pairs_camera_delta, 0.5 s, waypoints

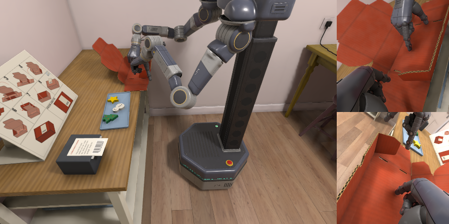R -205 -302 1235, 1 78 62, -16 62 -77, 72, tips 15 -13 122, 15 104 124, 6 44 75, -10 40 66, -21 39 60. L -148 -205 1036, 1 78 62, 80 37 -47, 72, tips 16 12 123, 15 -106 124, 6 -43 75, -10 -40 66, -21 -39 60. Base. Camera 1310, -2 -78 -63

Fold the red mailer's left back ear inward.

R: position x=+1 y=+7 z=+7 rotation rx=+0.4 ry=+0.0 rz=-0.6 grip=-15 thumb thumb_x=-2 thumb_y=+5 thumb_z=+1 index index_x=+1 index_y=-13 index_z=+3 middle middle_x=+0 middle_y=+1 middle_z=+0 ring ring_x=+0 ring_y=+0 ring_z=+0 little little_x=+0 little_y=+0 little_z=+0 | L: position x=-84 y=+49 z=-16 rotation rx=-1.1 ry=-2.8 rz=-1.6 grip=-1 thumb thumb_x=+0 thumb_y=+0 thumb_z=+0 index index_x=+0 index_y=+0 index_z=+0 middle middle_x=+0 middle_y=+0 middle_z=+0 ring ring_x=+0 ring_y=+0 ring_z=+0 little little_x=+0 little_y=+0 little_z=+0 | base forward=+0 left=+0 turn_left=+0.0
